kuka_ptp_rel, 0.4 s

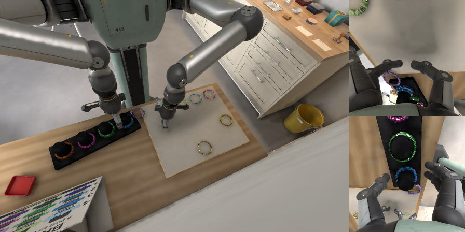R joints 118 37 -120 133 -70 8 -8, 391 -188 96, -1 -7 -100, -99 -14 2, 78, tips 0 -49 145, 23 47 147, 0 47 147, -23 100 131. L joints 99 17 -111 103 -65 14 -21, 442 15 39, -15 -10 -98, 95 -30 -12, 16, tips 0 17 129, 23 -103 129, 0 -16 131, -23 -102 129. Torso joints 738. Base. Camera 780 -141 713, -42 28 -86, 40 91 9

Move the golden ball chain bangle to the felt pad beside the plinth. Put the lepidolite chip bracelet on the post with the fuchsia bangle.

R: PTP_REL {A1 -1.20, A2 -13.45, A3 4.33, A4 -1.02, A5 -0.71, A6 2.12, A7 12.53}
R: GRIP(78.0)
L: PTP_REL {A1 3.51, A2 -0.84, A3 -7.26, A4 -12.67, A5 -1.91, A6 6.02, A7 -25.69}
